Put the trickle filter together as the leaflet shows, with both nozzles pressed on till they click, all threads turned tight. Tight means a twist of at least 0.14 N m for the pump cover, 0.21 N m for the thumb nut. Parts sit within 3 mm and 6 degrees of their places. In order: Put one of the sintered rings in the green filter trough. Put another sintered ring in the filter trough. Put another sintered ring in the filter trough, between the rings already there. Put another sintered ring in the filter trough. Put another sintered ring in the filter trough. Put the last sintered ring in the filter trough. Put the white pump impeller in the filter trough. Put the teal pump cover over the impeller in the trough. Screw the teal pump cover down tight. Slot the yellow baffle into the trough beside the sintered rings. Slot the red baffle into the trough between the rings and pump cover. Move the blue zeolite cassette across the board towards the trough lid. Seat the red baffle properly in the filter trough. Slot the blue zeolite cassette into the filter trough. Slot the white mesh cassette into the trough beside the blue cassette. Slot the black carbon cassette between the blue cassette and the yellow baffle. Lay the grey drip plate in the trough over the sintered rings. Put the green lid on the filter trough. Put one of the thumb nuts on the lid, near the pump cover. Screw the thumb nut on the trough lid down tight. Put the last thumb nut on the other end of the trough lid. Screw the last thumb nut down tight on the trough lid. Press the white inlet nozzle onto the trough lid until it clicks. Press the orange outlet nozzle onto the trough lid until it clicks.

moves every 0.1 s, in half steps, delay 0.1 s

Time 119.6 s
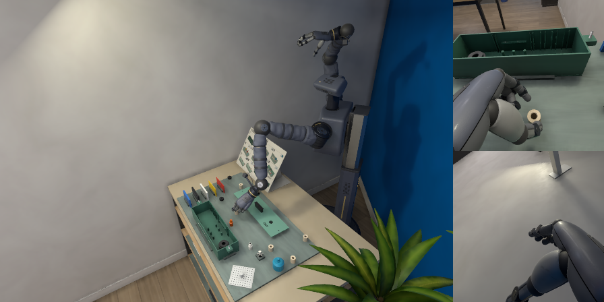C532 R607599657438573529422440484096t515488623i521606624m504606625r487607622l472604602e659628711 L487789547463586534568500574023t515480624i515427625m506456575r490460566l479461560e533683588

L501526503t500496500i500503500
L499522502t500495500
L501520498t500495500i500503500
L501512498t500496500i500503500
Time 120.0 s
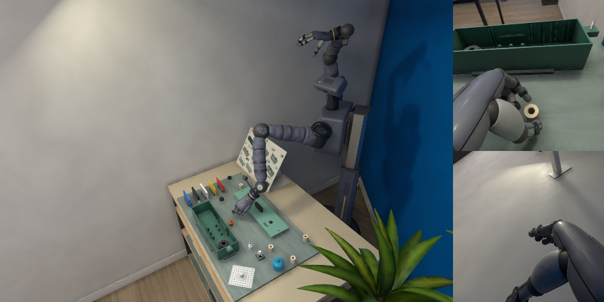C532 R607599657438573529422440484096t515488623i521606624m504606625r487607622l472604602e659628711 L487794548464587533568500574019t515477624i515429625m506457575r490460566l479461560e532687589

L500504500499502502500t500497500i500503500
L499498502499504502500t500497500i500503500
Lt500496500i500503500
Li500503500
